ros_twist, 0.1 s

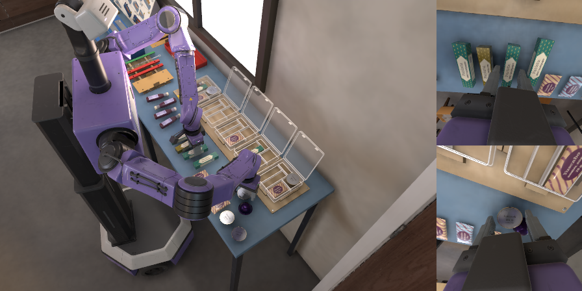R 461 -283 34, 0 0 -100, 75 -66 0, 67. L 322 -36 38, 0 0 -100, 22 -98 0, 40. Base. Camera 216 -845 1186, 14 56 -81, 97 -26 -1

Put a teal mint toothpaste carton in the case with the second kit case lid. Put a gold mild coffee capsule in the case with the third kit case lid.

right_twist: {linear: {x: 0.000, y: 0.000, z: 0.000}, angular: {x: 0.00, y: 0.00, z: 0.00}}
right_gripper: {position: 0.067}
left_twist: {linear: {x: 0.002, y: 0.002, z: -0.025}, angular: {x: 0.00, y: 0.00, z: 0.00}}
left_gripper: {position: 0.040}
cmd_vel: {linear: {x: 0.000, y: 0.000}, angular: {z: 0.00}}
